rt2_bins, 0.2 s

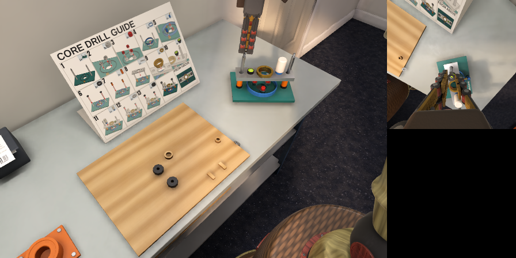R 596 -338 194, 0 0 -100, 58 -81 0, 19. Camera 170 294 700, 46 -42 -78, -69 -72 -1

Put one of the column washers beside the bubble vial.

0 128 129 128 128 128 128 234
